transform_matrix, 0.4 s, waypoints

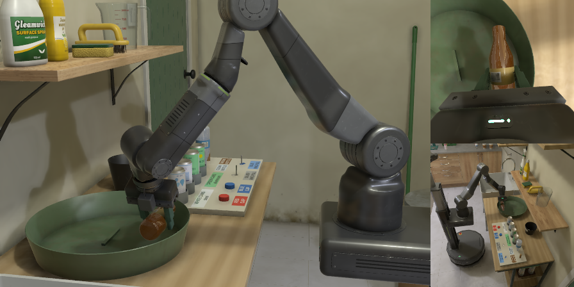R 551 86 71, -1 -37 -93, -100 5 -1, 48. Base. Camera 189 1131 538, 20 -95 -24, -98 -21 -1
matrix: -0.055 -0.998 -0.010 0.551 -0.928 0.055 -0.368 0.086 0.368 -0.011 -0.930 0.071; gripper: 0.048
base: 0.000 0.000 0.000

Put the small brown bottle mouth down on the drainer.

matrix: -0.399 -0.917 0.033 0.499 -0.914 0.394 -0.099 -0.016 0.078 -0.070 -0.995 0.186; gripper: 0.046
